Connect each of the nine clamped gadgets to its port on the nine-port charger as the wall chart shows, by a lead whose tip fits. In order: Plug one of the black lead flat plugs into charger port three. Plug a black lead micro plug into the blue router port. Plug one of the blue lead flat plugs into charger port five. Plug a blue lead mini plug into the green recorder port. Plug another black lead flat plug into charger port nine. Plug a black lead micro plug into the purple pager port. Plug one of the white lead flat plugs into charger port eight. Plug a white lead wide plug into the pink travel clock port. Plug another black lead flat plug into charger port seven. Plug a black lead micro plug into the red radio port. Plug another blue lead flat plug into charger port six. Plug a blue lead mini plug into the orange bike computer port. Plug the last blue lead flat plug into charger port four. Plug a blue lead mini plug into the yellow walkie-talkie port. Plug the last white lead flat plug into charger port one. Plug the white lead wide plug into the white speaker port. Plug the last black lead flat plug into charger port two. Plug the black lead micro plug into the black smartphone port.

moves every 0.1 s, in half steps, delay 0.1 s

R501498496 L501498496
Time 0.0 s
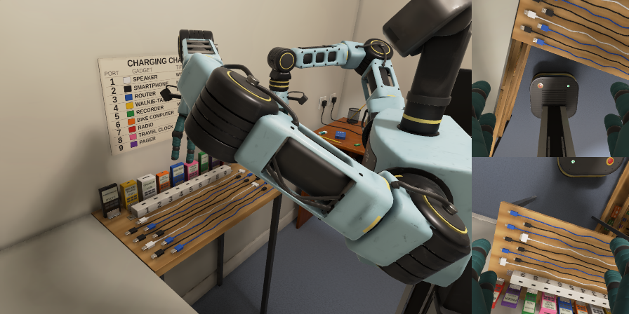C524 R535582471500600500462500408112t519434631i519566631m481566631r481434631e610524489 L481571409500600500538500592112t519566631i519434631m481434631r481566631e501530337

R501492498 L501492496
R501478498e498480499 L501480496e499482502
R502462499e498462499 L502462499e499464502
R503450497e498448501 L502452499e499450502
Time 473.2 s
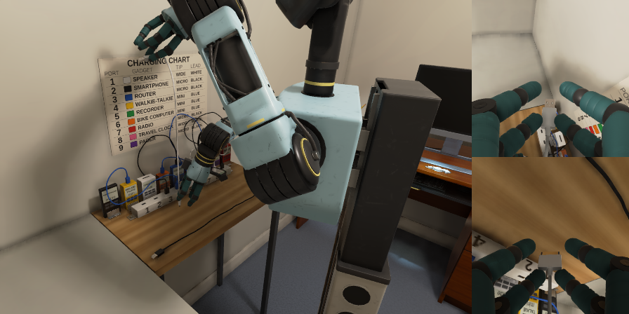C524 R467630445459591497506500400028t519478631i519522631m481512632r481487632e526577513 L447521437428564473449477583016t519516631i519484631m481484631r481512630e490499376

R493460488501524498500 L479526471531468492500e482502482
R493460488501524498500 L481528472531468492500e489496480
R493458490501524498500 L483526474531468492500e490496478
R491460489500524500500 L484526475531468492500e484500477
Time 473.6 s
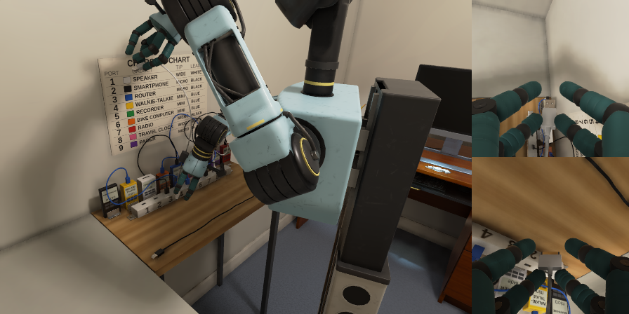C524 R465623443460592503492500400028t519478631i519522631m481512632r481487632e521576511 L443526433436572472433466566016t519516631i519484631m481484631r481512630e488498373

R488460490500524500500 L482526476531468492500
R485462494501524498500 L482528476531468492500
R482464499501524498500 L482528476531468492500
R478470504501524498500 L484528475531468492500
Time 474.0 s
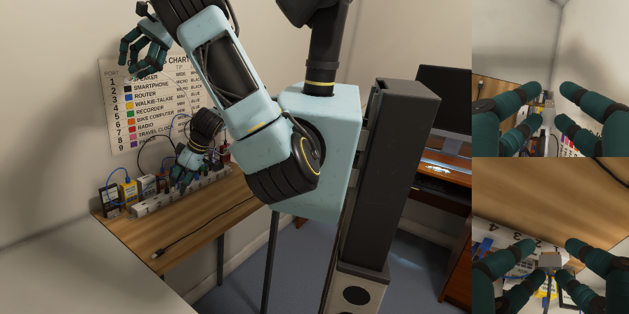C524 R463616443462592509477500403028t519478631i519522631m481512632r481487632e516575507 L440531429444579475421459545016t519516631i519484631m481484631r481512630e484499369

R472476511502524501500 L484528475531468492500
R471482514502524501500 L484528477531468492500
R468488518500524500500 L483528479531468492500
R468490518500524500500 L483528479531468492500e481508463
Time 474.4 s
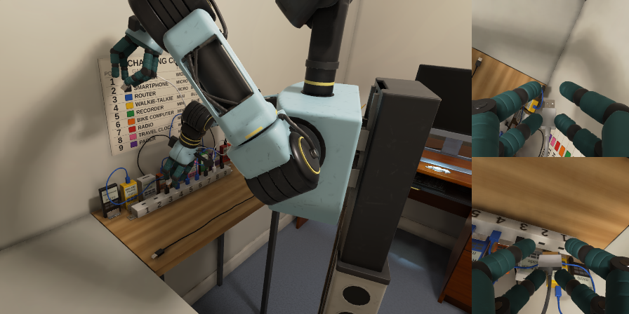C524 R458612445464592515463501407028t519478631i519522631m481512632r481487632e513573504 L437536425452586481412456520016t519516631i519484631m481484631r481512630e480500362

R469492520501524498500 L486528477531468492500e482508461
R469492520501524498500 L486528477531468492500e483508460
R469494520500524500500 L485528479531468492500
R469494520500524500500 L485528479531468492500
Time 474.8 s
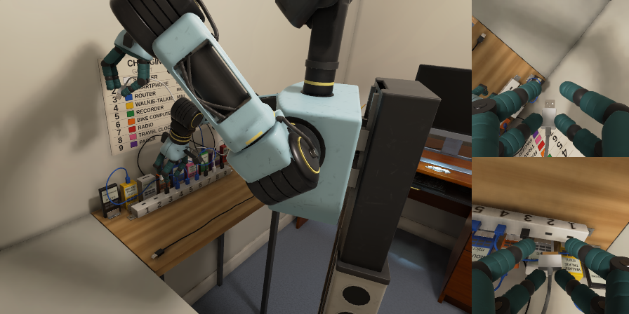C524 R452611448468593519450501413028t519478631i519522631m481512632r481487632e511572502 L434542422459591489409459495016t519516631i519484631m481484631r481512630e477501355

R469496520500524500500 L485528481531468492500
R469496520500524500500 L487528482531468492500
R469498522502524501500 L487528482532468490500
R463500529502516501500 L487528482532470490500
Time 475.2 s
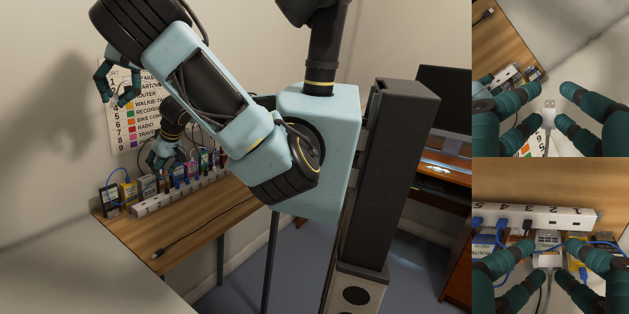C524 R446610453472593524436501423028t519478631i519522631m481512632r481487632e508571499 L431548419466594501411468467016t519516631i519484631m481484631r481512630e473505345

R458502536500510500500 L485528481531470492500
R458508538 L485528481531468492500
R460512536 L486528483529468492500
R469516528 L486528483529468492500
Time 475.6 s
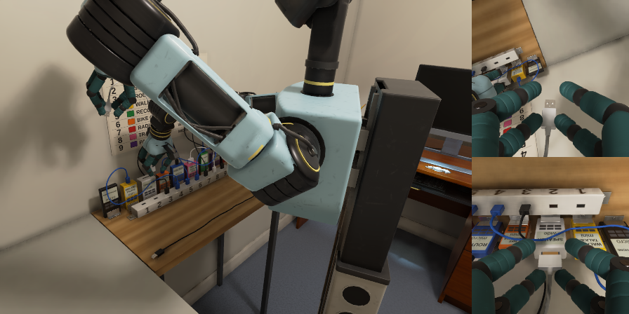C524 R438612459474593525433501426028t519478631i519522631m481512632r481487632e507571498 L428553416469594512419480445016t519516631i519484631m481484631r481512630e471508337

R474518524 L485528485531468492500
R483518516 L485528485531468492500
R488516511 L487526486529470494500
R494510507 L493518490520480495500
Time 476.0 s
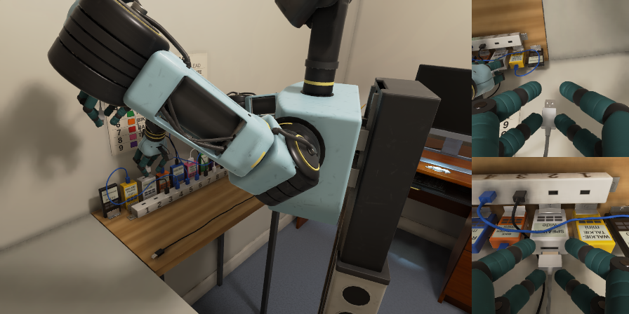C524 R435615462474593526433501426028t519478631i519522631m481512632r481487632e507571498 L425557414470593523429494430016t519516631i519484631m481484631r481512630e470512331

R499506504
hold
hold
L502498501500500500500
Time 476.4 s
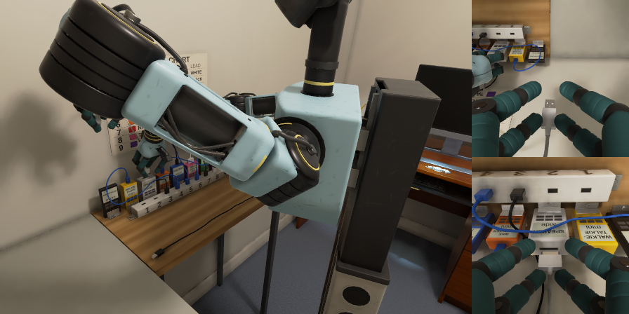C524 R434616463473593526433501426028t519478631i519522631m481512632r481487632e507572498 L424559413470591527433500425016t519516631i519484631m481484631r481512630e469514327

hold
hold
R504498501
L504500501
